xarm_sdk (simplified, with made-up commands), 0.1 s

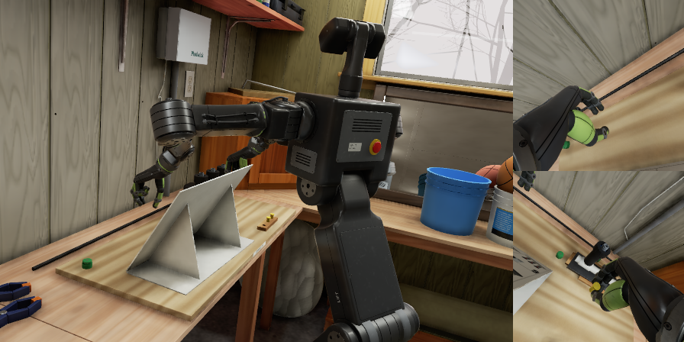R 401 117 183, 0 -1 -100, 83 56 0, 4, tips 15 38 123, 23 62 125, 6 52 125, -10 41 61, -21 40 55. L 349 463 142, 0 0 -100, -76 -65 1, 32, tips 14 -23 124, 23 -70 126, 6 -70 125, -10 -40 66, -21 -39 60. Base. Camera -830 901 584, 79 -56 -24, -55 -83 12
right.set_servo_cartesian([401.5, 117.2, 182.8, -179.7, 0.2, 123.8])
right.set_gripper_position(35)
right.move_thumb(14.9, 38.0, 123.1)
right.move_index(23.3, 62.3, 125.0)
right.move_middle(6.2, 51.6, 124.5)
right.move_ring(-9.6, 41.1, 60.9)
right.move_little(-21.2, 40.1, 54.9)
left.set_servo_cartesian([349.5, 463.3, 142.3, 179.6, -0.1, -49.5])
left.set_gripper_position(282)
left.move_thumb(14.4, -23.5, 124.2)
left.move_index(23.5, -70.4, 125.5)
left.move_middle(6.0, -70.3, 125.2)
left.move_ring(-9.8, -40.2, 66.1)
left.move_little(-21.1, -38.8, 59.6)
base.move(0.0, 0.0, 0.0)

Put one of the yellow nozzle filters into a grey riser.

right.set_servo_cartesian([422.8, 136.5, 199.7, -180.0, 0.2, 123.8])
right.set_gripper_position(28)
right.move_thumb(15.0, 38.8, 122.7)
right.move_index(23.1, 62.5, 124.6)
right.move_middle(6.2, 51.5, 124.5)
right.move_ring(-9.8, 41.1, 61.1)
right.move_little(-20.6, 40.1, 55.5)
left.set_servo_cartesian([322.4, 509.0, 127.8, 179.7, -0.1, -49.4])
left.set_gripper_position(284)
left.move_thumb(14.6, -23.4, 124.2)
left.move_index(23.5, -70.6, 125.6)
left.move_middle(6.0, -70.5, 125.3)
left.move_ring(-9.9, -39.6, 65.6)
left.move_little(-20.4, -38.8, 59.5)
base.move(0.0, -0.1, 0.0)
